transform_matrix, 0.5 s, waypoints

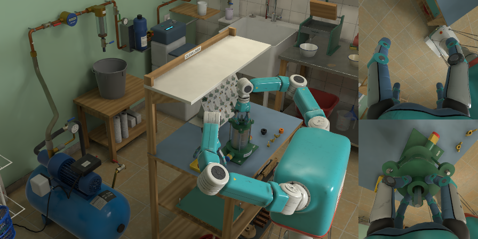R 458 -332 212, 0 1 -100, -93 37 0, 40, tips 0 -27 123, 26 0 123, 0 27 123, -26 0 123. L 417 179 312, 0 0 -100, 0 -100 0, 126, tips 0 73 123, 73 0 123, 0 -73 123, -73 0 123. Base. Camera -156 1532 1486, 39 -74 -55, -88 -47 0
right matrix: -0.373 -0.928 0.000 0.458 -0.928 0.373 0.008 -0.332 -0.007 0.003 -1.000 0.212; gripper: 0.040; thumb: 0.000 -0.027 0.123; index: 0.026 0.000 0.123; middle: 0.000 0.027 0.123; ring: -0.026 0.000 0.123
left matrix: 1.000 0.000 -0.001 0.417 0.000 -1.000 0.000 0.179 -0.001 0.000 -1.000 0.312; gripper: 0.126; thumb: 0.000 0.073 0.123; index: 0.073 0.000 0.123; middle: 0.000 -0.073 0.123; ring: -0.073 0.000 0.123
base: 0.000 0.000 0.000

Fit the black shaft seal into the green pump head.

right matrix: -0.373 -0.928 -0.001 0.454 -0.928 0.373 0.007 -0.341 -0.006 0.003 -1.000 0.276; gripper: 0.060; thumb: 0.000 -0.037 0.123; index: 0.036 0.000 0.123; middle: 0.000 0.037 0.123; ring: -0.036 0.000 0.123
left matrix: 1.000 0.000 0.000 0.417 0.000 -1.000 0.000 0.179 0.000 0.000 -1.000 0.312
